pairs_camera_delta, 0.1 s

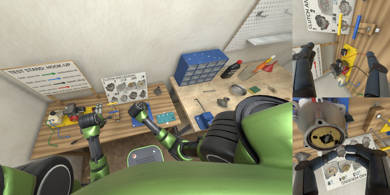R -75 88 853, -32 6 94, -94 9 -33, 16, tips 0 -17 129, 12 16 131, -12 15 130. L -328 120 734, -21 -28 94, 18 93 32, 126, tips 0 75 145, 12 -74 147, -12 -74 147. Base. Head -12 58. Camera 1764, 0 -53 -85

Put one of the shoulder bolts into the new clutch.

R: position x=+0 y=-1 z=+1 rotation rx=+3.9 ry=-0.2 rz=-28.7 grip=-1 thumb thumb_x=+0 thumb_y=+0 thumb_z=+0 index index_x=+0 index_y=+0 index_z=+0 middle middle_x=+0 middle_y=-1 middle_z=+0 | L: position x=+0 y=+0 z=+0 rotation rx=-0.1 ry=+0.0 rz=+0.0
